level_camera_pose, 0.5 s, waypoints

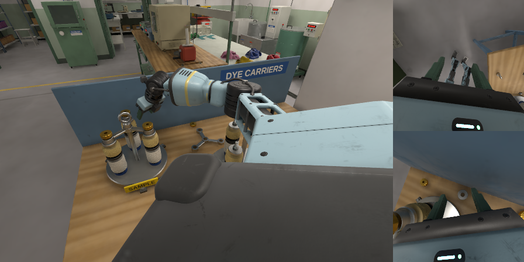R -233 425 677, -46 83 33, 59 1 80, 59. L -386 260 -191, 0 100 -1, 11 1 99, 64. Base. Head -66 38. Camera 577, 0 61 79, 100 0 0
R442606419454583533559501580059 L404565202500600499511501599064 B500500500 E500500

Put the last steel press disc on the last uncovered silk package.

R439639422454582535561500580059
